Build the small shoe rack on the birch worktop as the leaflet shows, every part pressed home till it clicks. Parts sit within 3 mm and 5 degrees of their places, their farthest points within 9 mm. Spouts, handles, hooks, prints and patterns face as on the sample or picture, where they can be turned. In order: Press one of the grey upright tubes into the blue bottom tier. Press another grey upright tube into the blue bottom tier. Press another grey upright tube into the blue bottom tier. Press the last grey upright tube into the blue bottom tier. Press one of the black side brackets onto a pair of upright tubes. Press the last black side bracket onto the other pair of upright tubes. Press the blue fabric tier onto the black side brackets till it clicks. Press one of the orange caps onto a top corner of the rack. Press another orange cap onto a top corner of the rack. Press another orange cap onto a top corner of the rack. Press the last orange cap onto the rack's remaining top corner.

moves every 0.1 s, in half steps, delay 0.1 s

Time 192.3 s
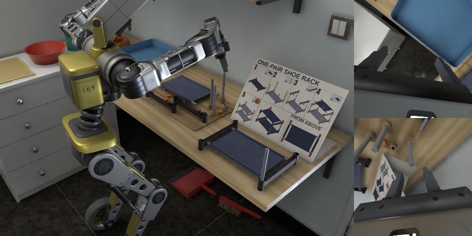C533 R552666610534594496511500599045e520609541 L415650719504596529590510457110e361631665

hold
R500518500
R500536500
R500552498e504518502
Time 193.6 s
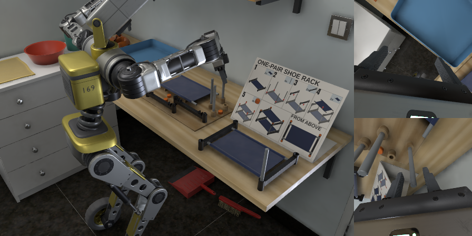C533 R552680610534594497511500599033e521615542 L415650719504596529590510457110e361631665

hold
hold
hold
R500486500
R500470500
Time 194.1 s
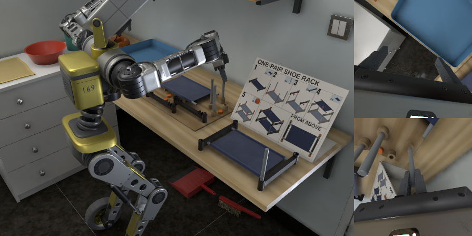C533 R551680610534594496511500599011e521615542 L415650719504596529590510457110e361631665

R500456500
R500450500
R500446500
R500442496
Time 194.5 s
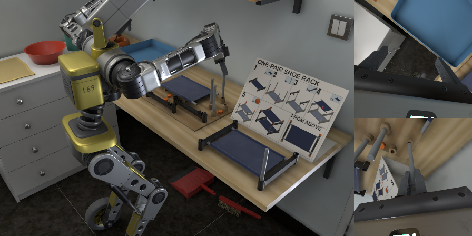C533 R551670610534594497511500599011e520611542 L415650719504596529590510457110e361631665

R499446472500502500500
R497454442500504500500
R506468418500504500500
R516480406500504500500
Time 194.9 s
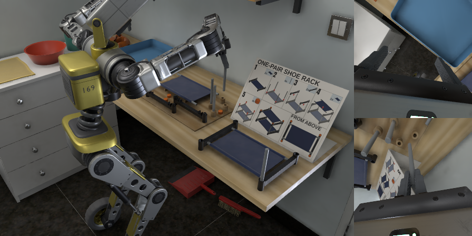C533 R551659602535594496513499599011e522604535 L415650719504596529590509457110e361631665

R524490403500506500500
R530496403500506500500
R536500403500506500500
R542504405498506500500
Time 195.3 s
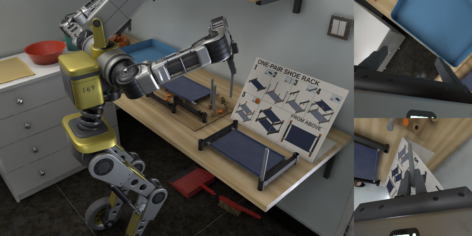C533 R557657580535594496517498599011e526602514 L415650719504596529590509457110e361631665

R546508409498506500500
R546510411500506500500e498510428
R548510411500506500500e494508432
R552510411
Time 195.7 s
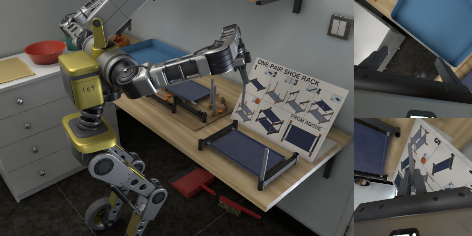C533 R567659560534594494521499598011e527604496 L415650719504596529590509457110e361631665

R554512413498504500500
R554512413498506500500
R554510413500506500500
R556510415500506500500
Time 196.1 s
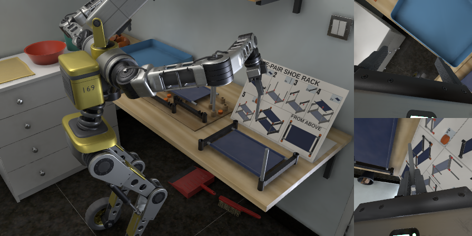C533 R579661541534594492524499597011e525608483 L415651719504596529590509457110e361631665

R558510415498506500500
R558510415498506500500
R556508415500506500500e492508480
R556506417e494506486
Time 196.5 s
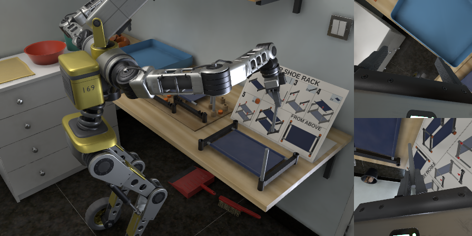C533 R592664522533594490529500596011e523612476 L415651719504596529590509457110e361631665

R556504419500504498500e498508492
R552504423500506500500
R540502439500504500500
R529500457498502498500
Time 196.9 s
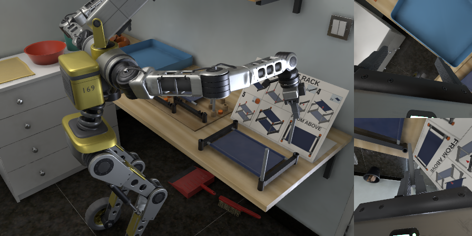C533 R603665504532594490532499595011e523613474 L415650719504596529590510457110e361631665

R521502468498502498500
R515506476500502500500
hold
R502500498
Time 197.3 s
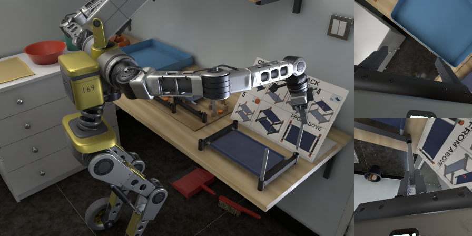C533 R608666498533594489533500594011e523615475 L415650719504596529590510457110e361631665

hold
hold
R500510500
R500520500
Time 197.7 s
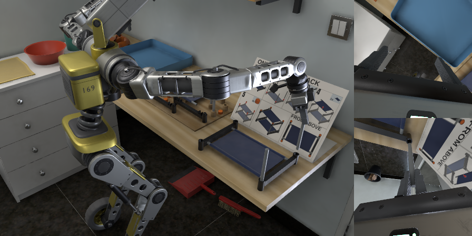C533 R608666498533594489533500594011e523615475 L415650719504596529590510457110e361631665

R500524500
R500520500
R500516500
R500516500
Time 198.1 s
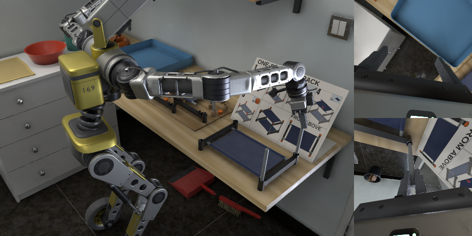C533 R608670498533594489533500594011e524616475 L415650719504596529590510457110e361631665

R500522500
R500526500
R500526500
R498524500
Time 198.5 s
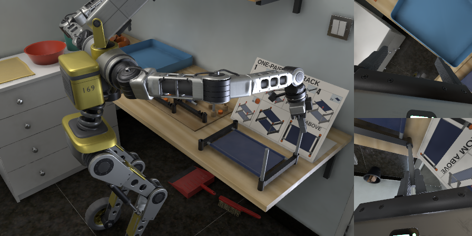C533 R608675498533594489533500594011e524618475 L415650719504596529590510457110e361631665

R500514500
R500506500
hold
R500504500
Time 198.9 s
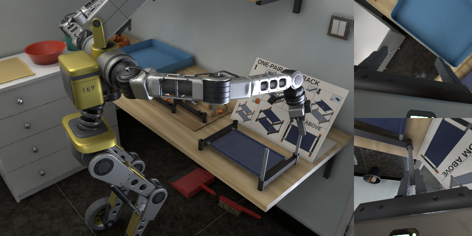C533 R608677498533594489533500594011e524619475 L415651719504596529590509457110e361631665

hold
R500512500
R500518500
R500526500
R500534500
hold
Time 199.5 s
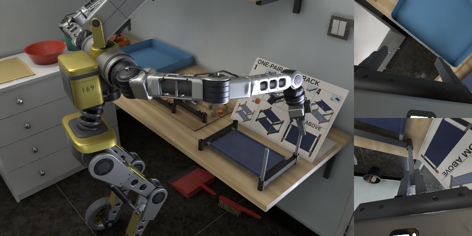C533 R608677498533594489533500594011e524619475 L415651720504596529590509457110e361631665

hold
R500538500
R500542500
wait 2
R500532500
R500524500
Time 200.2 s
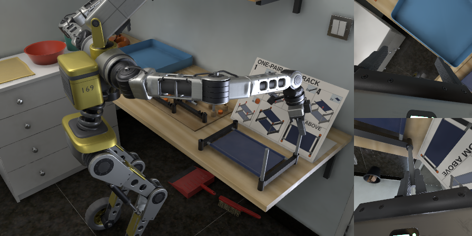C533 R608677498534593488534500594011e524619475 L414651720504596529590509457110e361631665

R500514500
R500506500500500502519
R500502500
R500494500
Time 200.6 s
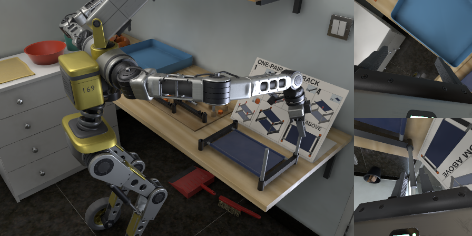C533 R608678498533594488534500594030e524619475 L415651719504596529590510457110e361631665

R500478500
R500464500
R500446502
R496436506502500502500
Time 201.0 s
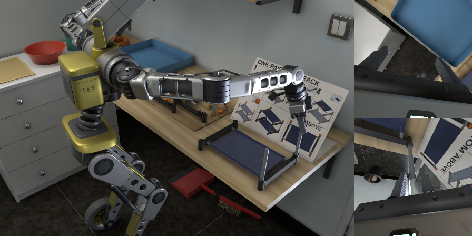C533 R608672498533594488534500594030e524618475 L415650719504596529590510457110e361631665

R475444529504502506500e498474504
R453462557506506510500e492474500
R438480573508508512500e496478502
R432490576508508512500e498488502
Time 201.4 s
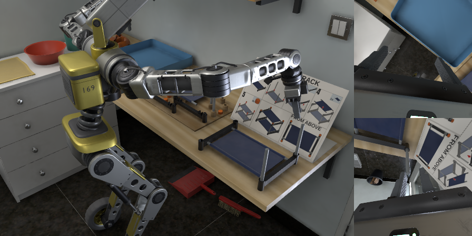C533 R600661506528596491536498593030e523613475 L415650719504596529590510457110e361631665

R430496578508508512500e500492504
R432500580508506512505
R432502582508506512500
R430504580508508514503
